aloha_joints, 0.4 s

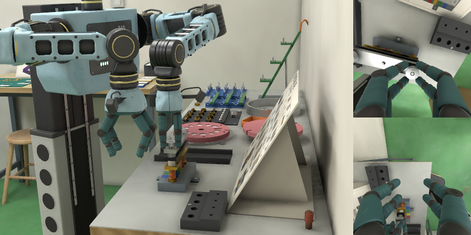R joints 108 75 -107 121 -86 88 25, 404 -300 991, 0 0 -100, -94 -35 0, 45, tips 19 -31 131, 19 30 131, -19 30 131, -19 -30 131. L joints 97 -6 -102 82 -81 79 30, 390 -118 952, 0 0 -100, 57 -82 0, 13, tips 19 15 131, 19 -15 131, -19 -14 131, -19 15 131. Torso joints 712. Base. Camera 1009 -1029 1302, -53 81 -25, 84 54 -4
[1.693, -0.104, -1.772, 1.423, -1.416, 1.377, 0.532, 0.12, 0.019, 0.015, 0.131, 0.019, -0.015, 0.131, -0.019, -0.014, 0.131, -0.019, 0.015, 0.131, 1.886, 1.308, -1.872, 2.108, -1.504, 1.530, 0.433, 0.40, 0.019, -0.031, 0.131, 0.019, 0.030, 0.131, -0.019, 0.030, 0.131, -0.019, -0.030, 0.131, 0.712, 0.000, 0.000, 0.000]

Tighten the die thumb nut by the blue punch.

[1.742, -0.118, -1.822, 1.419, -1.357, 1.333, 1.596, 0.12, 0.019, 0.015, 0.132, 0.019, -0.015, 0.131, -0.019, -0.014, 0.131, -0.019, 0.015, 0.131, 1.885, 1.308, -1.873, 2.108, -1.506, 1.528, 0.433, 0.40, 0.019, -0.031, 0.131, 0.019, 0.031, 0.131, -0.019, 0.031, 0.131, -0.019, -0.030, 0.131, 0.713, 0.000, 0.000, 0.000]
